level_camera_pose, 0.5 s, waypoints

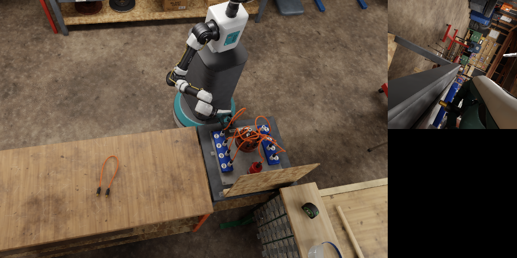R 379 1499 784, 61 34 -71, 73 10 68, 1, tips 18 35 104, 18 59 106, 6 43 71, -10 41 63, -21 40 57. Base. Camera 2387, 9 89 45, 100 -10 0
R595875446561534429573510568001t500500500i500500500m500500500r500500500l500500500 B500500500

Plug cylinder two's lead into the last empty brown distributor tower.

R595871446561534429573510568000t504528481i507472478m500500494r500500495l500501496
